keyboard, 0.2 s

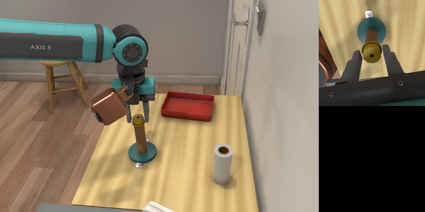R -93 526 662, 1 100 0, 100 -1 -4, 39. Camera 669, -4 59 80, 100 6 0

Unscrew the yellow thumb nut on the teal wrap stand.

> s1 e23
